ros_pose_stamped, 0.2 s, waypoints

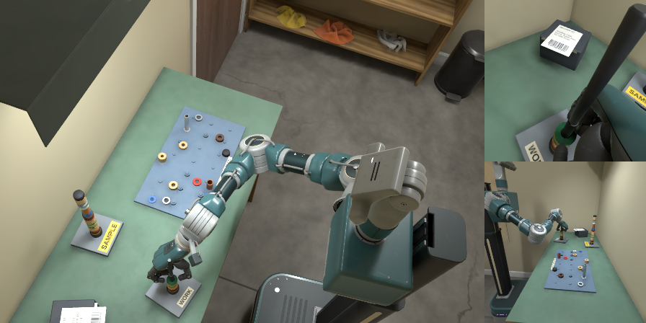R 484 131 99, -24 33 -91, 93 33 -13, 22, tips 17 21 106, 17 73 108, 7 44 74, -10 41 65, -22 39 59. Camera 335 460 1332, 3 -52 -85, -97 -22 10
pose: {position: {x: 0.4844, y: 0.1308, z: 0.0990}, orientation: {x: -0.573, y: -0.792, z: -0.065, w: 0.201}}
gripper: {position: 0.0217}
thumb: {thumb_x: 0.0167, thumb_y: 0.0214, thumb_z: 0.1062}
index: {index_x: 0.0165, index_y: 0.0725, index_z: 0.1079}
middle: {middle_x: 0.0066, middle_y: 0.0437, middle_z: 0.0741}
ring: {ring_x: -0.0097, ring_y: 0.0414, ring_z: 0.0647}
little: {little_x: -0.0216, little_y: 0.0391, little_z: 0.0594}

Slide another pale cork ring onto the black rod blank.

pose: {position: {x: 0.4909, y: 0.1133, z: 0.1059}, orientation: {x: -0.573, y: -0.792, z: -0.065, w: 0.200}}
gripper: {position: 0.0218}
thumb: {thumb_x: 0.0164, thumb_y: 0.0220, thumb_z: 0.1062}
index: {index_x: 0.0161, index_y: 0.0726, index_z: 0.1078}
middle: {middle_x: 0.0066, middle_y: 0.0437, middle_z: 0.0742}
ring: {ring_x: -0.0097, ring_y: 0.0403, ring_z: 0.0655}
little: {little_x: -0.0215, little_y: 0.0392, little_z: 0.0595}
